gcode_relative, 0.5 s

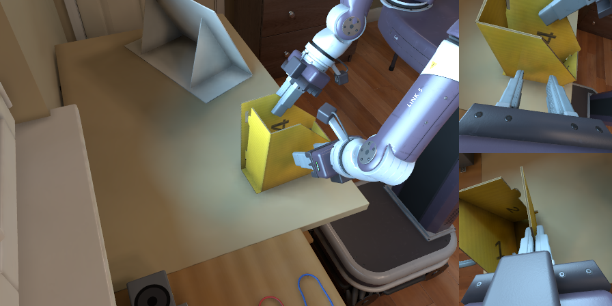R 496 -27 158, 63 4 -78, 5 -100 -2, 7. L 488 110 141, 6 -74 -67, -99 -10 2, 40. Base. Camera 836 564 729, -25 -64 -73, -93 36 0

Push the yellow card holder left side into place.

T1 G91 G1 X-1.1 Y4.7 Z0.1 A-1.5 B0.2 C-0.1 S0.4
T2 G91 G1 X10.9 Y-24.8 Z-2.2 A0.3 B-0.6 C-0.3 S40.4
